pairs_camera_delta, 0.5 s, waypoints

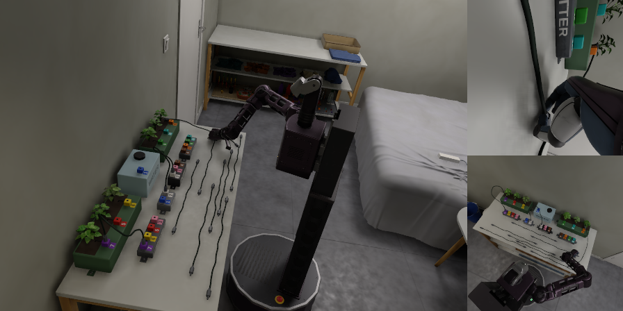R -107 -91 2004, -1 19 98, -99 -15 2, 1, tips 15 27 89, 16 46 89, 5 37 61, -8 34 54, -18 33 50. Base. Camera 1075, 12 -82 -57

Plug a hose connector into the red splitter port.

position x=-1 y=-19 z=-14 rotation rx=-1.2 ry=+0.3 rz=+0.2 grip=-1 thumb thumb_x=+1 thumb_y=+7 thumb_z=-2 index index_x=+1 index_y=-5 index_z=-2 middle middle_x=+0 middle_y=+0 middle_z=-6 ring ring_x=+0 ring_y=+0 ring_z=-4 little little_x=+1 little_y=+0 little_z=-4 | base forward=+0 left=+0 turn_left=+0.0
